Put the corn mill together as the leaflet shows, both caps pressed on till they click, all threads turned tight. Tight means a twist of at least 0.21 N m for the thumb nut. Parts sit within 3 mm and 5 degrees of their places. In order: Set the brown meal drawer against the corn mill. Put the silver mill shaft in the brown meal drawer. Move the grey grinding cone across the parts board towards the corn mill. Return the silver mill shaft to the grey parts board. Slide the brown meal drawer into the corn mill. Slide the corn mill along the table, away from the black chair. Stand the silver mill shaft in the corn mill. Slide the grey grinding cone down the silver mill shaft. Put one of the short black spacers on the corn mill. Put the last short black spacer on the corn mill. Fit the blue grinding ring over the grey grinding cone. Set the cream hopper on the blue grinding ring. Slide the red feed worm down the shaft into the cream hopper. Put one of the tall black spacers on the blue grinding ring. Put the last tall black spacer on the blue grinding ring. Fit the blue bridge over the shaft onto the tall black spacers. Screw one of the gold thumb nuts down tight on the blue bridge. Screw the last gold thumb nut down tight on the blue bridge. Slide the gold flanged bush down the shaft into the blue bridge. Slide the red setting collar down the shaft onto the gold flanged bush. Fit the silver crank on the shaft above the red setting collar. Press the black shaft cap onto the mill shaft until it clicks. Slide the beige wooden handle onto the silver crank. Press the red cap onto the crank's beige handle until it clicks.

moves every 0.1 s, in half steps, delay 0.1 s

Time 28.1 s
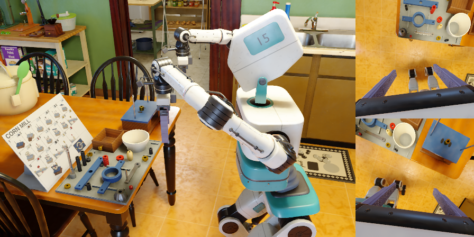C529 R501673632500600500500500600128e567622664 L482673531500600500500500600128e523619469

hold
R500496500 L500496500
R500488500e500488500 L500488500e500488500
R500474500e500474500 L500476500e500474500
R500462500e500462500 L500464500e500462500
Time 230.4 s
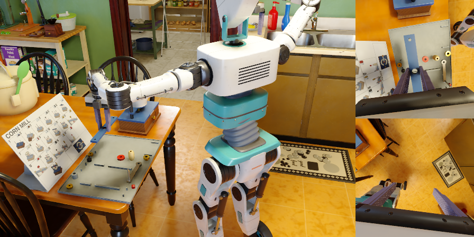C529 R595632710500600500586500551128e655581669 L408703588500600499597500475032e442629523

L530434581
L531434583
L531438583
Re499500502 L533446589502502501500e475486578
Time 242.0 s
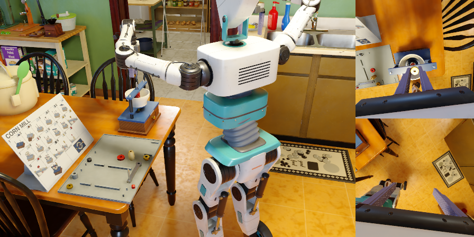C529 R595632710500600500586500551128e655581669 L436671678500600499523501597027e440620606

L539494570502470501500
L531496553502476501500
L522496536502484501500
L509498519502492501500
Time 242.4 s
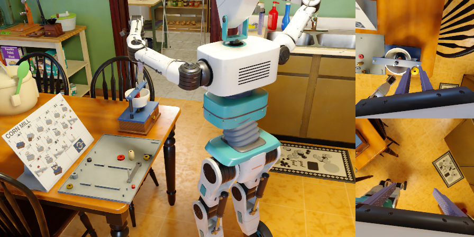C529 R595632711500600500586500551128e655581669 L444670693500600499501501600027e451618620

hold
hold
hold
hold
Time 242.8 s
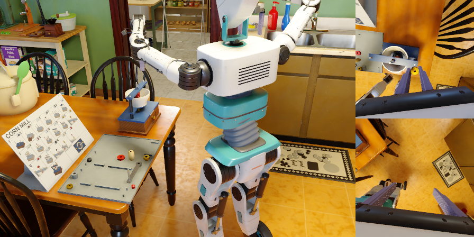C529 R595632710500600500586500551128e655581669 L445670695499600500497500600027e453618622

L501520498
L501540498e489514491
L500554500
L500554500
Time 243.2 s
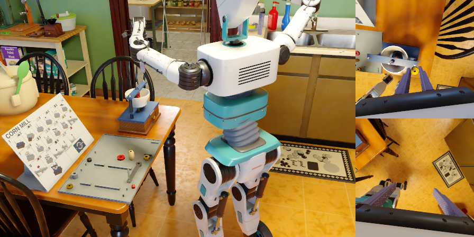C529 R595632710500600500586500551128e655581669 L445674695499600500497500600027e452620621

L500546500
L500532500
L500522500
L500516500
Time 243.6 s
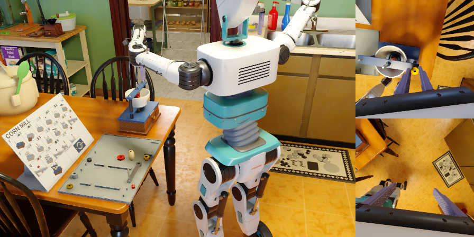C529 R595632710500600500586500551128e655581669 L445684695499600500497500600027e451625621

hold
L500502500
hold
hold
L500500500500522500500
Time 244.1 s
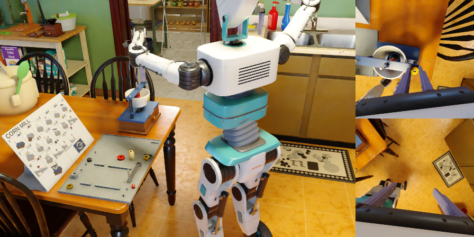C529 R595632710500600500586500551128e655581669 L445686695499600500497500600027e451626621

L500500500500546500500
L500500500500570500500
L501500498500590500500e498494499
L501500498500600500500
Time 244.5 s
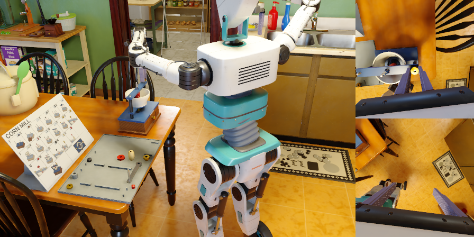C529 R595632710500600500586500551128e655581669 L445686695499600500520500598027e451626621

L501500498498600499500
L499500497498600499500
L499500497500602500500
L498500499500602500500e499496497
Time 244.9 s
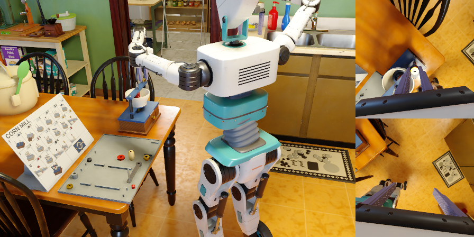C529 R595632711500600500586500551128e655582669 L445686695500600500581500559027e451626620

L498500499499600502500
L498500499499600502500
L498500499497600501500
L498500499499602502500
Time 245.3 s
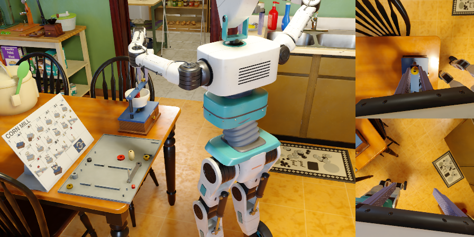C529 R595632710500600500586500551128e655581669 L445686695500600500597500477027e451626620

L498500499500602500500e499494497
L498500499500600500500
L498500499500600500500
L498500499500602500500
